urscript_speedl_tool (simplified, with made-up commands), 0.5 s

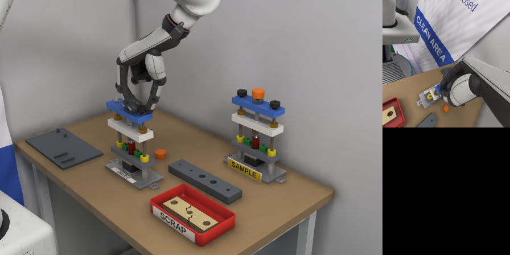R -122 431 1060, 0 100 0, -96 0 26, 15, tips 21 49 176, 34 86 178, 8 84 177, -14 57 87, -29 57 78. Base. Camera 651, 0 42 91, 100 1 0

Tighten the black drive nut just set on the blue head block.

speedl(in_tool([0.003, 0.000, -0.001, 0.00, 0.01, 0.84]), a=5)
rq_move(255)
set_thumb([0.000, 0.003, 0.000])
set_index([0.000, -0.002, 0.000])
set_middle([0.000, -0.001, -0.001])
set_ring([-0.002, 0.003, -0.010])
set_little([-0.003, 0.004, -0.008])
set_base([0.000, 0.000, 0.000])
